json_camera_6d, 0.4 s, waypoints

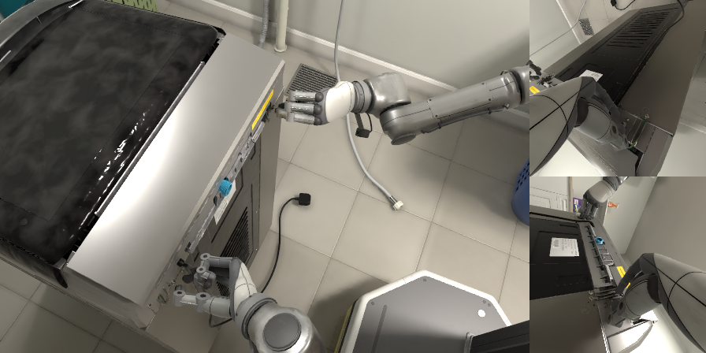R 27 -136 881, -96 -11 26, -29 37 -88, 5, tips 17 36 122, 19 66 123, 7 47 80, -11 43 71. L -136 173 721, -97 -8 24, -25 39 -89, 5, tips 17 -35 122, 18 -66 124, 7 -47 80, -11 -43 71. Base. Camera 718, 2 -45 -89
{"right": {"position": [0.027, -0.136, 0.881], "rotation": [0.004, 0.922, 0.387, -0.285, 0.371, -0.884], "gripper": 0.005, "thumb": [0.017, 0.036, 0.122], "index": [0.019, 0.066, 0.123], "middle": [0.007, 0.047, 0.080], "ring": [-0.011, 0.043, 0.071]}, "left": {"position": [-0.136, 0.173, 0.721], "rotation": [0.021, 0.919, 0.393, -0.254, 0.385, -0.887], "gripper": 0.005, "thumb": [0.017, -0.035, 0.122], "index": [0.018, -0.066, 0.124], "middle": [0.007, -0.047, 0.080], "ring": [-0.011, -0.043, 0.071]}, "base": [0.000, 0.000, 0.000]}

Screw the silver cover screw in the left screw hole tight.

{"right": {"position": [0.026, -0.134, 0.879], "rotation": [0.311, 0.438, 0.844, -0.386, 0.869, -0.309], "gripper": 0.005, "thumb": [0.018, 0.036, 0.122], "index": [0.019, 0.065, 0.123], "middle": [0.007, 0.047, 0.080], "ring": [-0.011, 0.043, 0.071]}, "left": {"position": [-0.136, 0.174, 0.721], "rotation": [0.307, 0.433, 0.847, -0.364, 0.876, -0.316], "gripper": 0.006, "thumb": [0.017, -0.035, 0.122], "index": [0.018, -0.066, 0.123], "middle": [0.007, -0.047, 0.080], "ring": [-0.011, -0.043, 0.071]}, "base": [0.000, 0.000, 0.000]}
